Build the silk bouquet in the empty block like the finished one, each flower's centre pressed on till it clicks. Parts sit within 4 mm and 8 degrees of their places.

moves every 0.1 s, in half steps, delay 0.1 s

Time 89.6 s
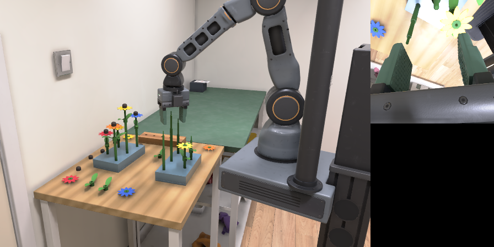C518 R485580512498600504592500539053e555482495

R405510512504492501500
R433512511
R459510509501498503500
R481504506
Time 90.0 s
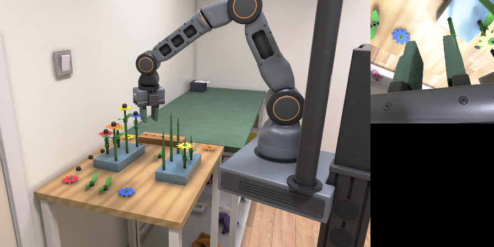C518 R466580514498600507590499545028e540488497

hold
hold
hold
B504500501
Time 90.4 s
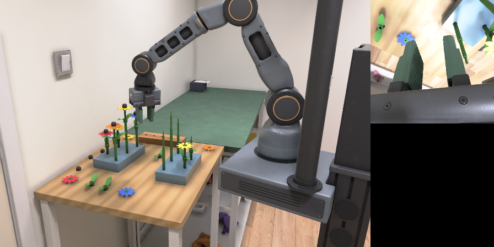C518 R463581515497600507589500545028e538489498

B517500503
B531500505
B537500506
B533500505
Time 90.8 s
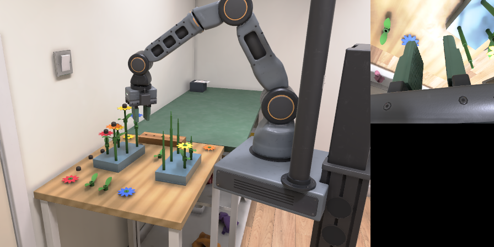C518 R458581518496600508589500546028e532489501

B520500504
hold
hold
hold
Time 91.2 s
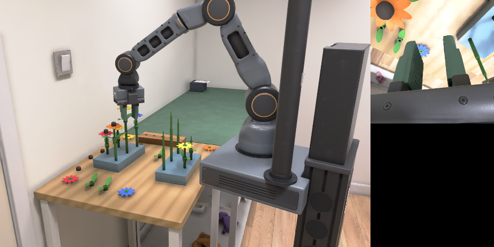C518 R449581522497600507588500547028e524489506

hold
hold
hold
R484494497
